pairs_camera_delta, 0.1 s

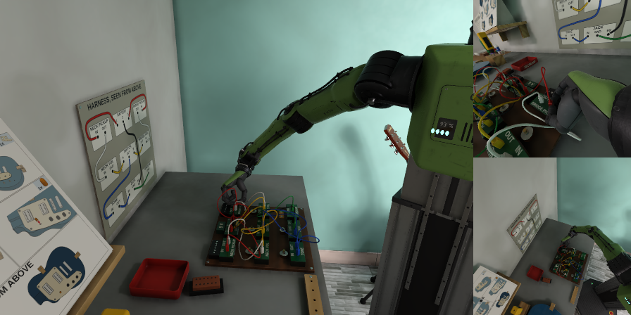R -2 177 1098, 20 91 -37, -96 11 -25, 0, tips 17 35 105, 19 55 108, 6 45 62, -10 43 56. Base. Camera 1412, -2 -92 -38

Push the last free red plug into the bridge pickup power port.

position x=+1 y=+5 z=+1 rotation rx=+0.0 ry=+0.2 rz=+0.0 thumb thumb_x=+2 thumb_y=+11 thumb_z=-6 index index_x=+2 index_y=-10 index_z=-6 middle middle_x=+0 middle_y=+0 middle_z=+0 ring ring_x=+0 ring_y=+0 ring_z=+0 | base forward=+0 left=+0 turn_left=+0.0
